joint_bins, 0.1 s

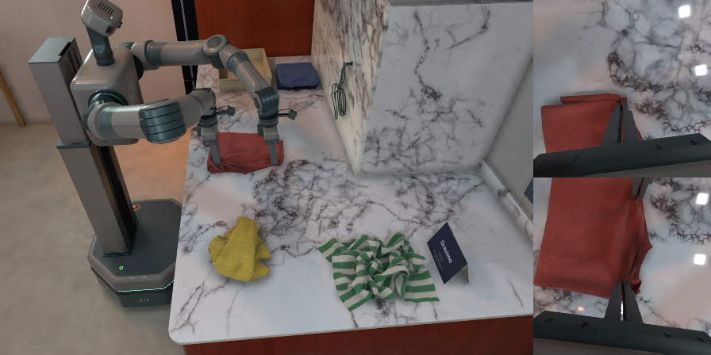R joints 128 46 -125 139 97 -67 85, 431 -227 32, 9 0 -100, 0 -100 0, 5. L joints 104 -19 -108 52 109 -78 -112, 643 -232 22, 11 -1 -99, -1 -100 1, 4. Torso joints 598. Base. Camera 534 -1387 959, 5 75 -66, 100 -7 -1

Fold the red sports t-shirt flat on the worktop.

134 124 131 126 137 125 127 8 132 132 131 132 132 127 126 8 128 128 128 128
